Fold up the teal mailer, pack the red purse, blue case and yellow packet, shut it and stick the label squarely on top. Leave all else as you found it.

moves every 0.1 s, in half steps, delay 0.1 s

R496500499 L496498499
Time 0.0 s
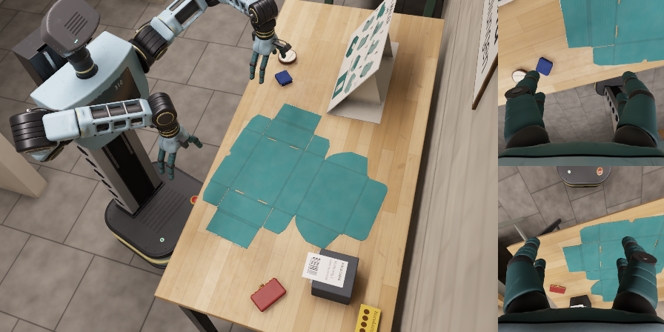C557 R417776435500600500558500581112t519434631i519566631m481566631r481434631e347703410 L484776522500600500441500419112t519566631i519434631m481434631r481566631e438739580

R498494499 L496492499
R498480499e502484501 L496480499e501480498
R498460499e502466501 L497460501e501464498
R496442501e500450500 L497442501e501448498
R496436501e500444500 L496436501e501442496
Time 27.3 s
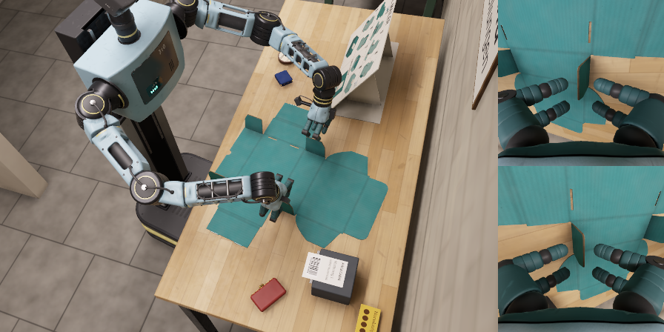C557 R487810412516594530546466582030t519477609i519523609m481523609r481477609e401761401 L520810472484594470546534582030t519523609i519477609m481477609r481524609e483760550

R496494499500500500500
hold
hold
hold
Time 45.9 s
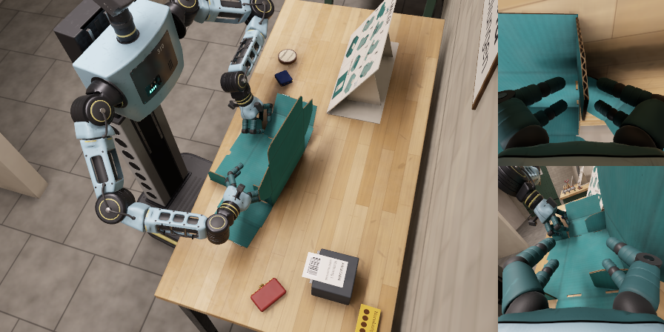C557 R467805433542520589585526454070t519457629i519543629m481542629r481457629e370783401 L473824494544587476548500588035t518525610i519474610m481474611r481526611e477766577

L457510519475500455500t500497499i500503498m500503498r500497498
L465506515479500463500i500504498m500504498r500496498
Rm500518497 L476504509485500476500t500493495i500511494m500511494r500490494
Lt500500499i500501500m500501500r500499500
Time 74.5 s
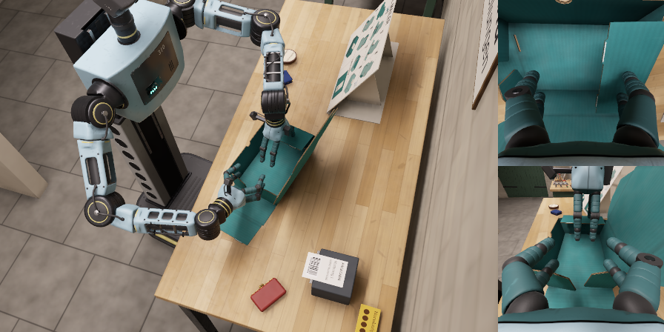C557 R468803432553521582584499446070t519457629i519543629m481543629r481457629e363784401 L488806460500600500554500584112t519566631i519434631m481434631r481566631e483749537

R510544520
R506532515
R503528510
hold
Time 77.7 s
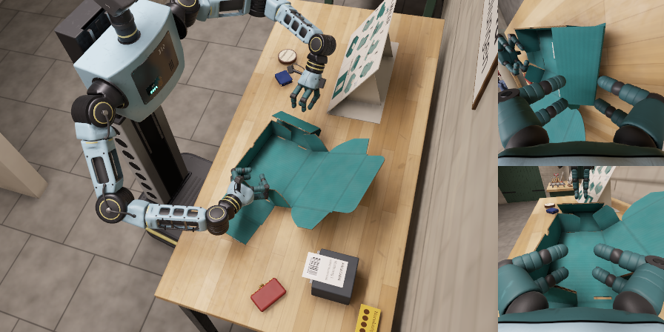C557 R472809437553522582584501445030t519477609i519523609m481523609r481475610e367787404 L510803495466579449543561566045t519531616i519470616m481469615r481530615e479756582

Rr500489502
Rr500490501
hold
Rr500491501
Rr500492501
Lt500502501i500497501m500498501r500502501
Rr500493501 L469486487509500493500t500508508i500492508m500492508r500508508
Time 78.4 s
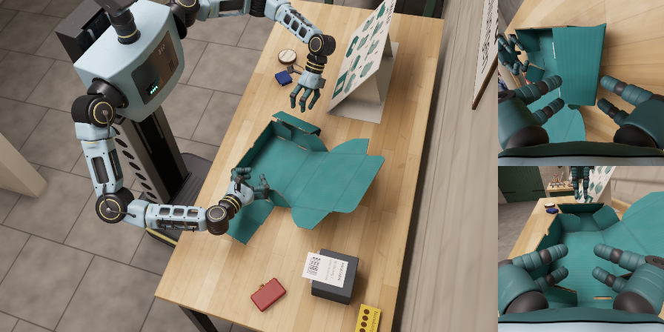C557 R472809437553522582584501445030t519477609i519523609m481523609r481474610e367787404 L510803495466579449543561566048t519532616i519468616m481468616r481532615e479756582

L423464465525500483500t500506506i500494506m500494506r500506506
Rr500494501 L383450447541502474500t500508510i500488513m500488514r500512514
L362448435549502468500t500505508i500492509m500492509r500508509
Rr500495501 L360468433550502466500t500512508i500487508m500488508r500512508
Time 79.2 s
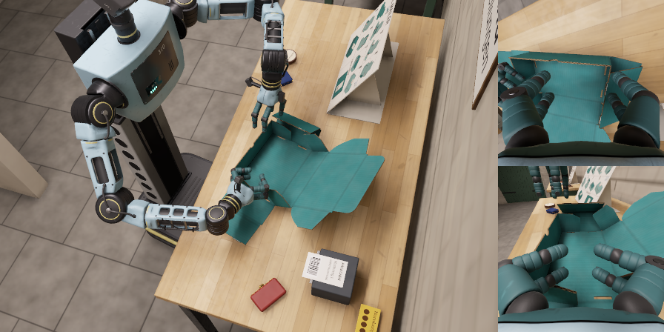C557 R472809437553522582584501445030t519477609i519523609m481523609r481475609e367787404 L478798479490599487555516582091t519554631i519447631m481447631r481553631e486750559

Rr500497501 L447592452522500484500t500510500i500489500m500489500r500511500
L470604471511500491500
L486612487t500504500r500505500
R497490503r500498501 L496604494m500498500
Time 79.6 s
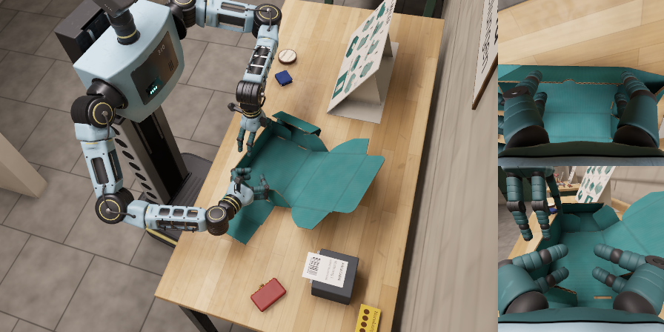C557 R472809437553522582584502445030t519477609i519523609m481523609r481475609e367787404 L469815471499600500556500583112t519566631i519435631m481435631r481565631e484756546

R497468501t500498500i500501500m500501500r500496501 L506588496
R503448491504506501500t500495503i500505503m500505503r500492504 L508568496
R515438474510512508500t500497502i500502501m500502501r500495503 L507556498
R530442457516518516500t500489508i500512509m500512509r500488508 L502542501
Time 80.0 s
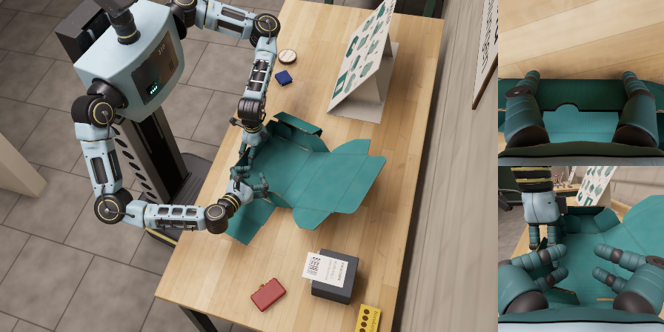C557 R472803436555521581582504443036t519474611i519526611m481526611r481472612e366786403 L470827470500600500556500583112t519566631i519434631m481433631r481567631e482761545

R546450448520524522500t500491507i500509507m500509507r500493506 L501530503
R567466441525528526500t500489510i500514513m500514513r500489511e546480490 L499518504
R593484439526530528500t500492509i500508509m500508509r500493508 Lm500502501r500497501
R600502444526530528500t500492511i500509511m500508511r500492511 Lr500496501
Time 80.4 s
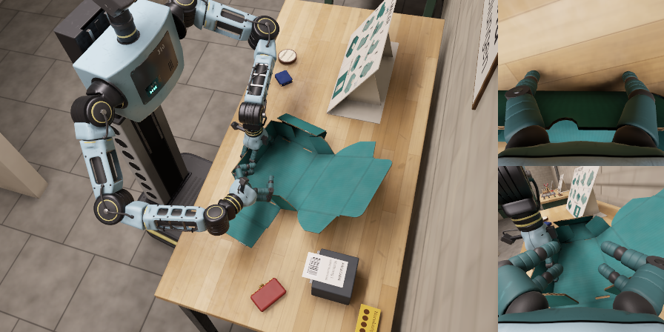C557 R480797428562519576574519435057t519463620i519537621m481537620r481463620e373783401 L470829469501600499556500583112t519566631i519434631m481432630r481568630e482762545

R587514456521526526500i500505507m500505507 Lm500503501
R550526477514520520500 Lr500495502
R511534499509514511500
R490532509 Lm500504502r500495503
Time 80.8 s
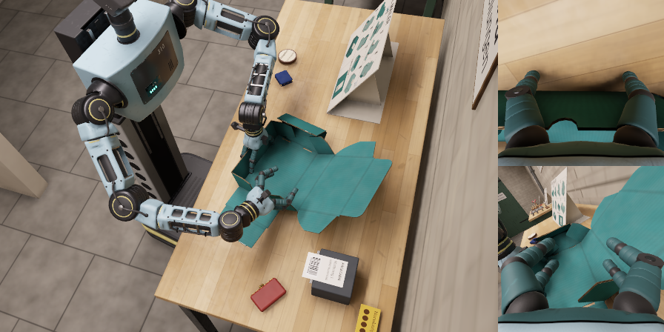C557 R492800421569519570561537430071t519457629i519543629m481543629r481457629e381782403 L470829469501600499556500583112t519566631i519434631m481432630r481568630e482762545

R488522511 Lr500494503
Lm500505502
Lr500493503
hold
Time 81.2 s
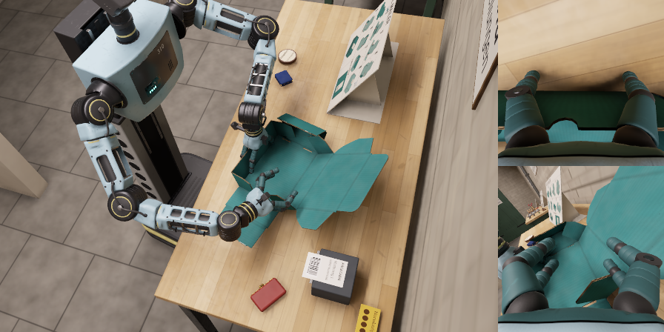C557 R491802422571519568559537428071t519457629i519543629m481543629r481457629e379783404 L470829469501600499556500583112t519566631i519434631m481432630r481568630e482762545

Lm500505502r500492503
R494506506502498501500m500499501 Lm500506502
R481504512499488497500 Lr500491503
R465502522494478494500
R449506531491472490500
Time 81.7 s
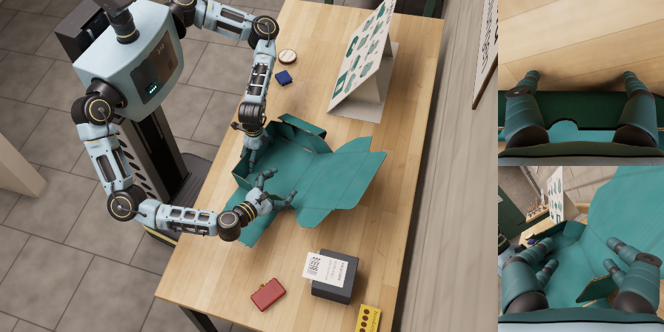C557 R488802424566519572565533431071t519457629i519543629m481543630r481457629e378783403 L470829469501600499556500583112t519566631i519434631m481432630r481568630e482762545

R441512537489470490500 Lm500507503r500490504
R439518536494470494500
R440522532497472497500
R447526530502476501500m500502500 Lm500508503r500489504
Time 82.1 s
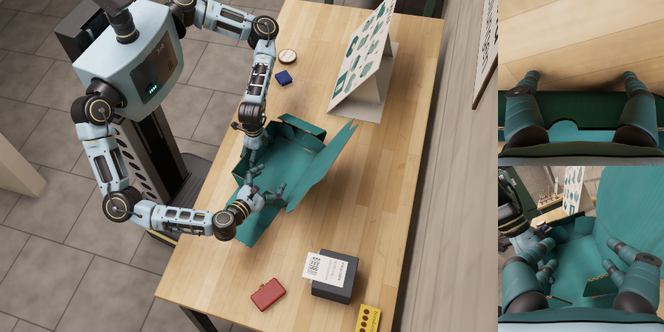C557 R479803429557520579575526439071t519457629i519543629m481540630r481457629e374784403 L470829469501600499556500583112t519566631i519434631m481432630r481568630e482762544

R455528527502480501500m500504500 L499510504
R470522519m500505499 L499498502m500508504
Rm500508499 L502488501m500509504r500488504
R494510504503496503500m500509499 L510484497
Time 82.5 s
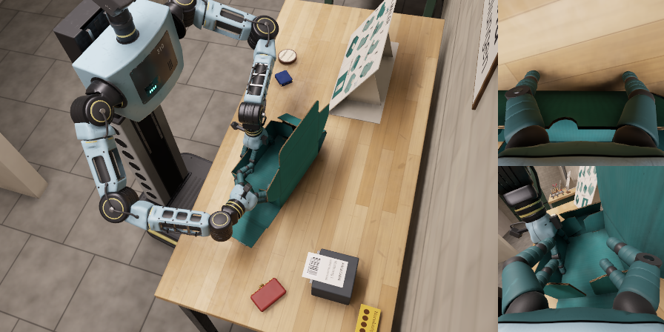C557 R474805432551520584580526445071t519457629i519543629m481537629r481457629e372785403 L470828469501600499556500583112t519566631i519434631m481433631r481566631e482762544

Rm500510500 L518486491
Rm500511500 L524490485i500500499m500504501
Rm500511500 L525494483m500496498r500504498
Rm500511499 L519496488m500494497r500508497
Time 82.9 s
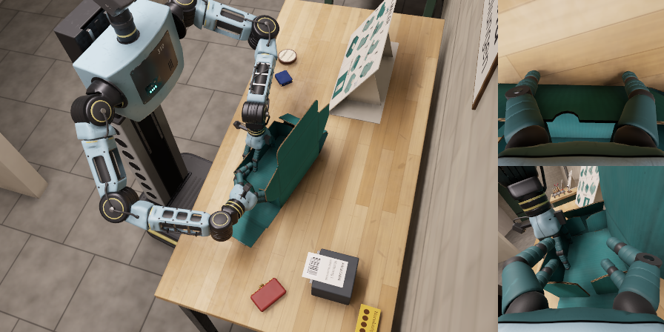C557 R474805432550520584580526446071t519457629i519543629m481540629r481457629e372785403 L473827468500600500556501583112t519566631i519435631m481440634r481557634e482761543

Rm500511499 Lr500509497
Rm500511499 Li500498500
Rm500511499 Lm500498499
hold
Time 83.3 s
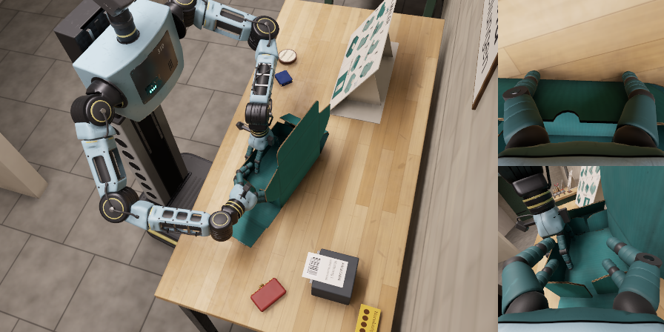C557 R474805432550520584580526446071t519457629i519543629m481542629r481457629e372785403 L475826467500600499556501583112t519566631i519433631m481434631r481566631e482761543

Rm500511499
L500508500
Rm500511499 L500524500
L501528498503500503500
Rm500511499 L501522498507500509500
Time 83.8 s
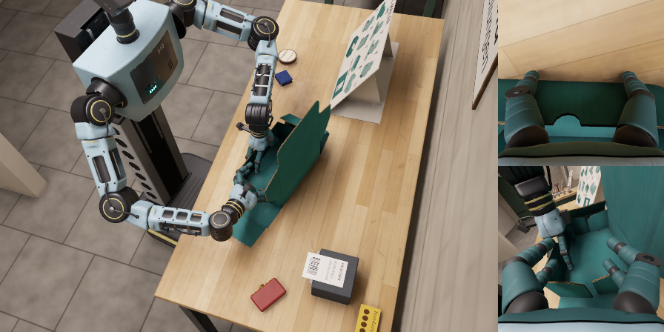C557 R473805432550520584580526446071t519457629i519543629m481543629r481457629e372785403 L475829467499600500556501583112t519566631i519433631m481434631r481567631e481762542

Rm500511499 L503510499511500512500
L503508499511500517500
R500514500498502495500e492500497 L503508499512498515500i500501500e496498480
R497520503487502483500 Lm500500501r500498501
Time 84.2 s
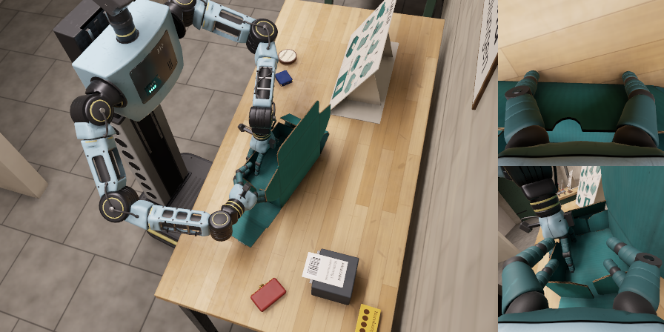C557 R473805433550520584580525446071t519457629i519543629m481543629r481457629e372785403 L475829467493600504556500583112t519566631i519433631m481434631r481567631e481762539

R494526504480504472500
R494528506476504464500 Lm500501501
R496524505481504470500 L500512500503500503500i500499500
R497520501
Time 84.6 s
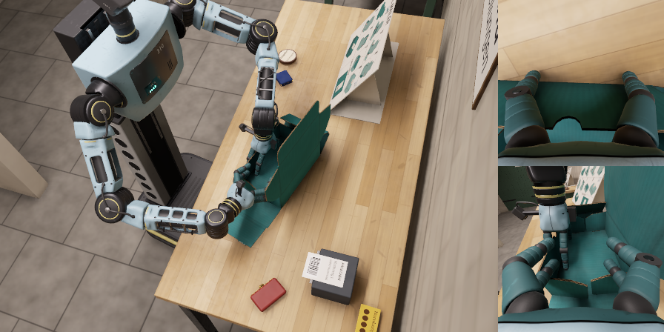C557 R472808434557521580581502442071t519457629i519543629m481546629r481457629e367786403 L475828467492600505556500583112t519566631i519435631m481434631r481567631e481761539

Rm500508499
Lr500497501
R501514498500500500500m500503500
Rm500502500
Rm500501500r500501500
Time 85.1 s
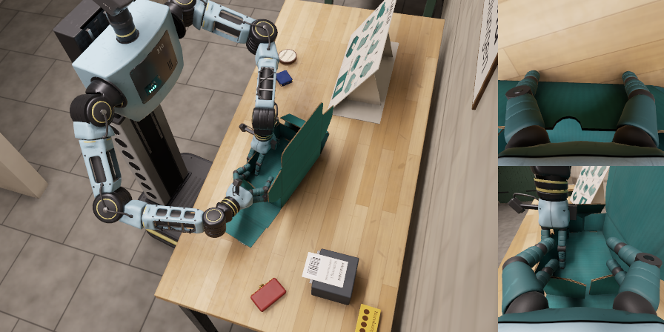C557 R472808434558521579581500441071t519457629i519543629m481548629r481457629e367787404 L475828467491599505556500583112t519566631i519434631m481434631r481567630e481761539

Rm500500501 L502506501502500501500
L501484503494504492500r500496502
Rm500499500 L501454504489506483500
L500408506489506483500
Rm500501500 L503376510493504491500t500498500i500501500m500501500r500499500
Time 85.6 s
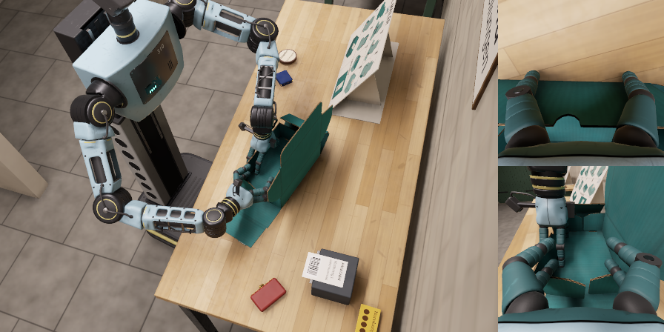C557 R473808433558521579581500441071t519457629i519543629m481544629r481456629e366787404 L475825467497600502558501582112t519566631i519434631m481434631r481564632e482758542

Rm500501500 L511372517494502500500t500492503i500512504m500512504r500490503
L521386526494500506500t500495500i500505500m500505500r500498499
Rr500503500 L530408536490500509500t500496499m500503499r500499498e514462558
L539428541485500512500t500493499i500506498m500506498r500495498e511470567
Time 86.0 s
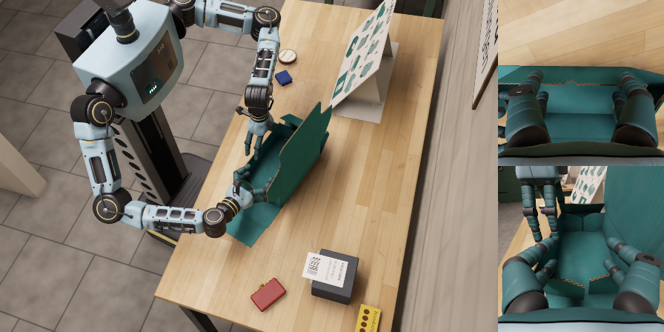C557 R473808433557521579581500441071t519457629i519543629m481543629r481456629e366787404 L477805469498600497558504581104t519560632i519441633m481441633r481559633e485751549

L549448542482500515500t500495501i500508501m500507501r500492501
Rr500503500 L555462538480500516500t500483502i500526502m500526502r500474502
L560472535477500517500t500497499i500503499m500502499r500497499
L564480535477500517500t500493498i500505498m500505498r500495498
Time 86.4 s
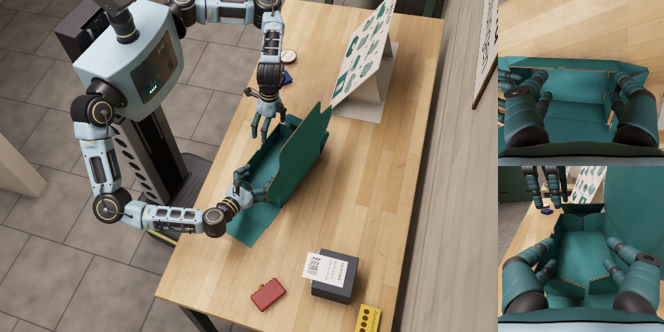C557 R472808433557521579581500441071t519457629i519543629m481543629r481456629e366787403 L486796476489598485557519580075t519547633i519456634m481456634r481544633e486749560

L567486534477500517500t500501499i500499499m500498499r500501499
L570492535475500517500t500489500i500517499m500517499r500483499
Rr500503501 L584510540470500519500t500496498i500503499m500503499r500497498
L599530545464500524500t500494493i500505490m500509486r500494489
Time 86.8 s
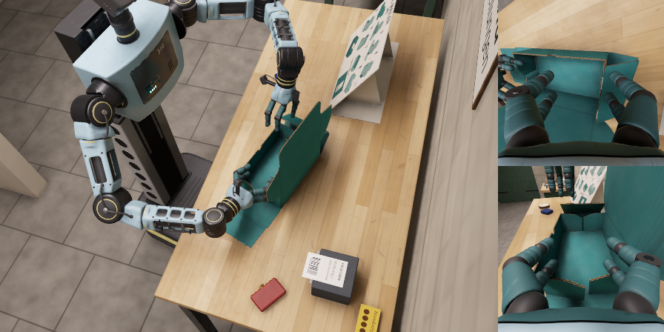C557 R472808433557521579581500441071t519457629i519543629m481543629r481457629e366787403 L495794481480594474555533577068t519544632i519460632m481459632r481540632e484751569

L608548548460500529500t500497491m500500490r500501490
L604562547460498529500t500496491i500501491m500501491r500499491
Rr500504500 L578588531467498522500t500495492i500503492m500503492r500496492
Rm500501500 L545604511476498515500t500494493i500505493m500505493r500494493
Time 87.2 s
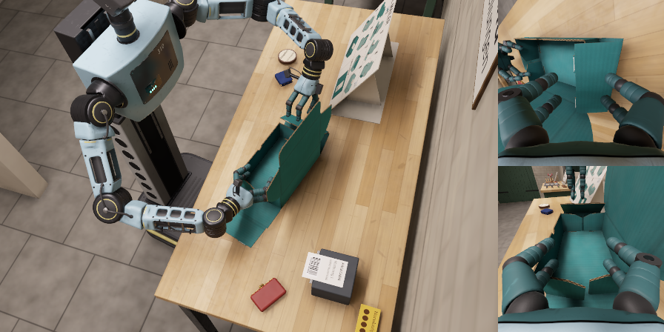C557 R473808433557522579581500441071t519457629i519543629m481543629r481456629e366787403 L513803489465581453547559566059t519537621i519462622m481463621r481537621e482757572

L517584500487498508500t500495496i500506495m500505496r500495496
L503550497t500493498i500511497m500510497r500490497
Lt500499500i500501500m500502500r500499500
L499506497500500500500t500495498i500508498m500509497r500491497
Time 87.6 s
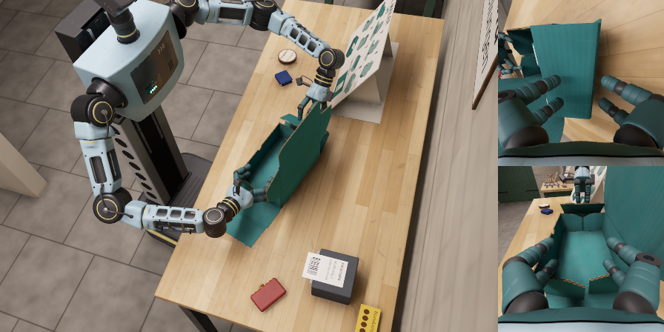C557 R473808433557522579581500441071t519457629i519543629m481543629r481457629e366787403 L515813489462576448544565562044t519530617i519470617m481471616r481529617e481762570

Rm500502500 Lt500502499i500498499m500497499r500503499
hold
Li500496499
L493504491497500501500t500501500
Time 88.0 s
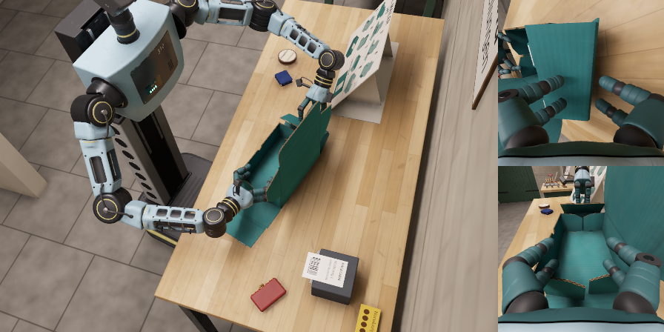C557 R473808433557522579581500441071t519457629i519543629m481543629r481457629e366787403 L515813489462576448544565562046t519532616i519470616m481470615r481531615e481762569

L484512480495500502500r500501500e499504497
L472508465
L462494451500498500500
L458484443506498496500
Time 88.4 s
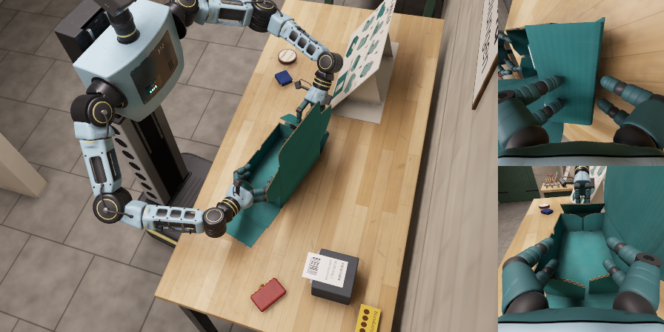C557 R473808433557522579581500441071t519457629i519543629m481543629r481457629e366787403 L512814485461575446543566561048t519532616i519468615m481468615r481532615e481763569

L457486441508500494500
L465504450514500490500
Rm500503500r500502501 L475528462517500487500i500502499m500502499
L483548477522500484500t500497499i500504499m500504499r500496499
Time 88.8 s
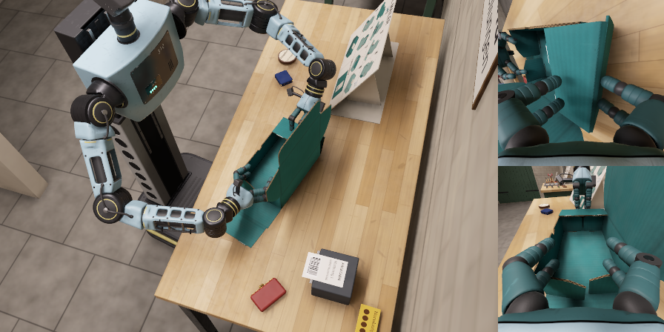C557 R473808433557522579581500441071t519457629i519543629m481543629r481458629e366787403 L506813477464579450546561565048t519532616i519468615m481468615r481532615e482762565

L492558487526500481500t500496498i500506498m500506498r500494498
L496558494531500479500t500496499
Rr500502500 L499554497536500474500t500497499i500505498m500505498r500495498e507488462
Rr500502500 L500544500537500473500t500497498r500496498
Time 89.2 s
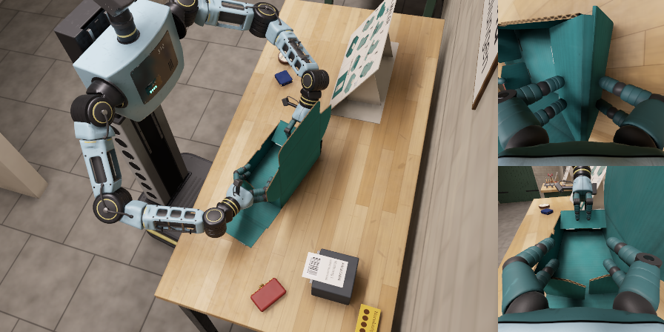C557 R473808433557522579581500441071t519457629i519543629m481543629r481457630e366787403 L505822475473589462551546572039t519528614i519473614m481473613r481528614e482762560

L503536503536500474500i500503498m500503498r500496498
L504528506533500478500t500497498i500503498m500504498r500496498
L506520506530500481500t500497498i500504497m500504497r500496497
L506514508522500484500t500497498i500505497m500505497r500496497
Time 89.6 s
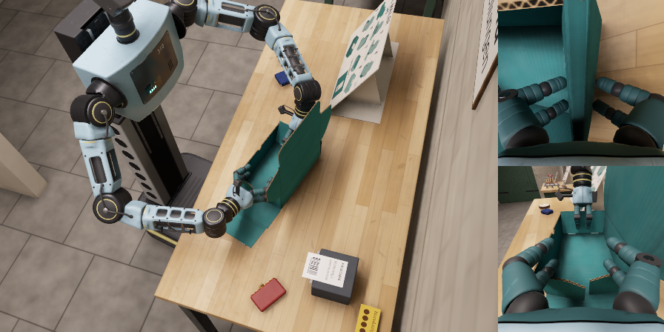C557 R472808433557521579581501441071t519457629i519543629m481543629r481457630e366786404 L505829476487598483556522580032t519525612i519477611m481477611r481523611e483760554

Rr500502500 Lt500495495i500507494m500507494r500494494
Lt500495495i500507495r500494495
Lt500492496i500509495m500509495r500492495
Rm500502500 Lt500494498
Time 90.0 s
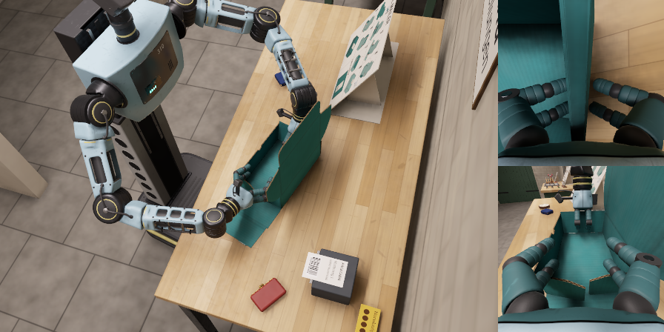C557 R473808433557521579581501441071t519457629i519543629m481543629r481457629e366786404 L506829477491599488557515581020t519519607i519483606m481483606r481516606e483760553

Lt500495498i500507497m500507497r500494498
Lt500495498i500506497m500507497r500493498
Lt500495498i500506498m500506498r500493498
Lt500495498i500506498m500506498r500493498
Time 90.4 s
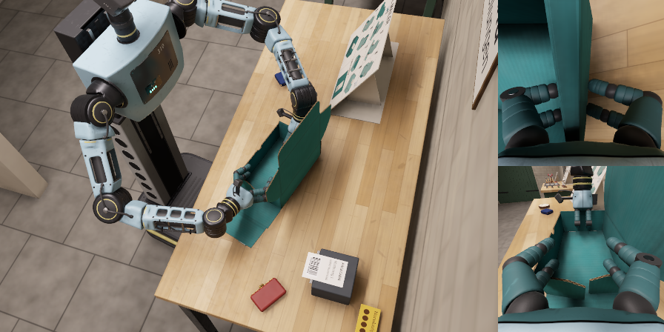C557 R473808433557522579581500441071t519457629i519543629m481543629r481457629e366786404 L506829477491599488557515581007t519513606i519490604m481490604r481512605e483760553

Lt500495498i500506498m500506498r500492497
Lt500495498i500506497m500507497r500492496
Li500507496m500507496r500491495
Lt500495497m500507495
Li500508495m500508494r500490494
L499502497t500494496i500508494r500490493
L499510497503500499500m500509493r500489492
L500520500505500498500i500509493
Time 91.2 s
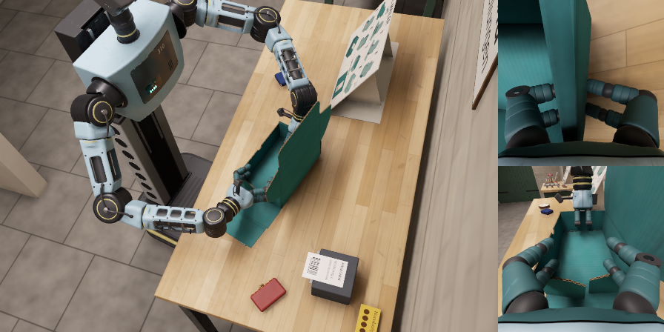C557 R473808433557522579581500441071t519457629i519543629m481543629r481457629e366786404 L506830477492599488557514581004t519511606i519491605m481491605r481511606e483760553

L500526500506500496500m500510492r500488491
L501532503t500494496i500509493
R500512500m500501499r500501500 Lt500494496i500510493r500488492
L501530503t500493496m500510493
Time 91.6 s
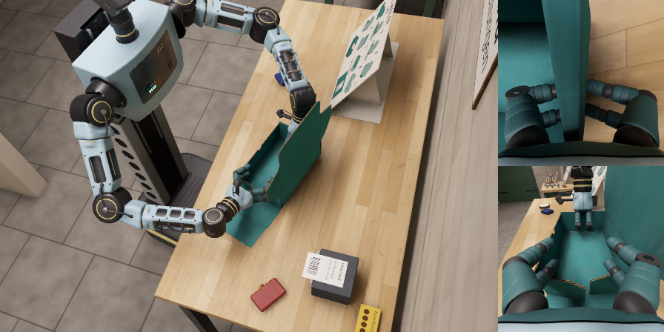C557 R472808433557521579581500441071t519457629i519543629m481544629r481458629e367786404 L506831477494599490557512581003t519511605i519492604m481491604r481510604e483760552

L501528503504502501500
Rm500499500r500499500 Lt500493495i500511493m500511492r500488492
hold
Rm500499501 Lt500492495i500512492m500512492r500487492
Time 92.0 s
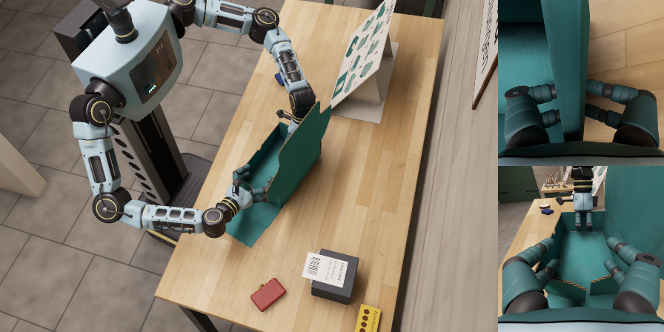C557 R472808433557521579581500441071t519457629i519543629m481544629r481458629e367787404 L506831478494599492558510581003t519510605i519491603m481491603r481510604e483760551

Rm500499501r500498500 L500530500503500499500t500492494r500486491
L500532500508500496500t500494496i500510494m500510494r500489494
Rm500498501 L500534500511500493500t500495497i500508496m500508496r500491496
Rr500498500 L500534500516500491500t500496498i500506498m500507497r500492497
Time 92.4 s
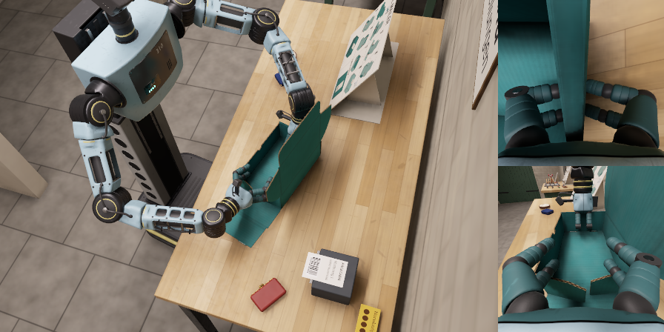C557 R472808433557521579581500441071t519457629i519543629m481544629r481458629e367786404 L507831478497600494557507582003t519511605i519492603m481491603r481510604e483760550

L500534500518500489500t500497499i500505499m500505499r500493498
Rm500498500 L500532500520502490500i500504500r500494499
Rr500497500 L500532500518502489500t500497499m500504500
L500532500518502489500t500497499i500503501m500503501r500494499
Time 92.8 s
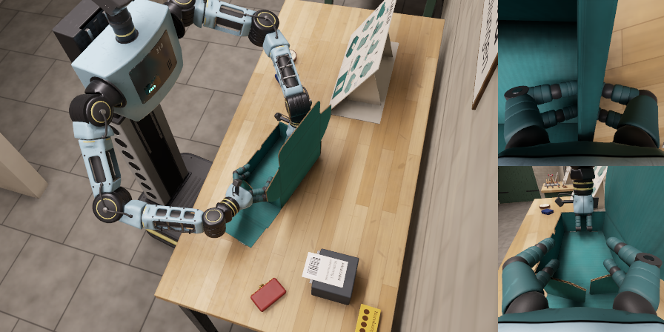C557 R472808433557521579581500441071t519457629i519543629m481543630r481458629e367787404 L507831478503600504558495582003t519511606i519492602m481492602r481511604e483759546

Rm500498500 L500530500518500489500
L500530500518500491500i500502502
Rr500497501 L500520500t500497499r500494499
L499508502504500499500m500502502
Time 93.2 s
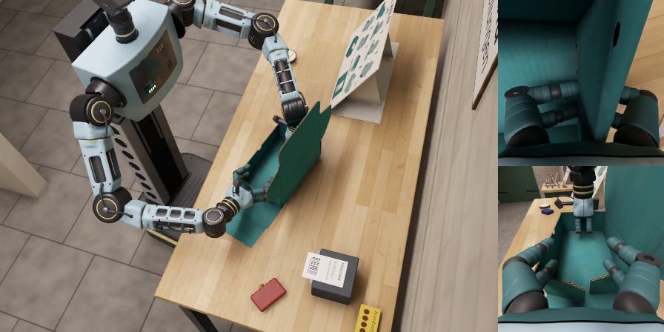C557 R472808433557521579581500441071t519457629i519543629m481543629r481457629e367787404 L507832478509599512557485581004t519512606i519492602m481492602r481512604e482759543

L499504502490500509500t500497499r500494499
L499502502477500517500
L500502500468502525500e505506548
Rr500501500 L500504500463502527500
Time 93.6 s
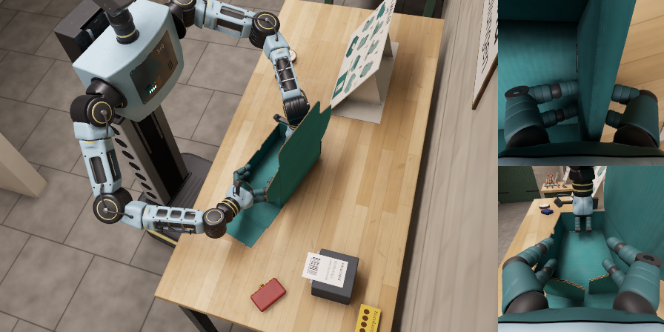C557 R473808433557521579581501441071t519457629i519543629m481541630r481455630e367787404 L507831478500600500558500582005t519512607i519491605m481491605r481511606e483759547

L500504500469500523500i500503499m500504499
Rm500501499 L502504501478500516500i500504498m500504498
Lt500498499i500505497m500505497r500495498
Li500505496m500505496
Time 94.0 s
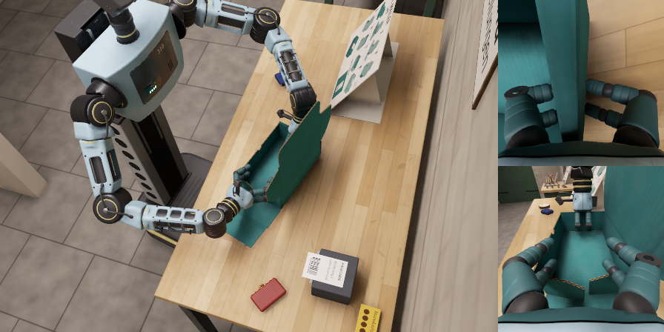C557 R472808433557521579581501441071t519457629i519543629m481542629r481456630e367787404 L507831477492599488557514581005t519511606i519490606m481490606r481511605e483760553

Rm500501500r500501499 L501506503499500502500r500496499
Rm500502500
L501506503503500499500t500499500i500504497m500504497r500497500
Rr500501500 L501514503510500495500t500500501i500503498m500503498r500498501
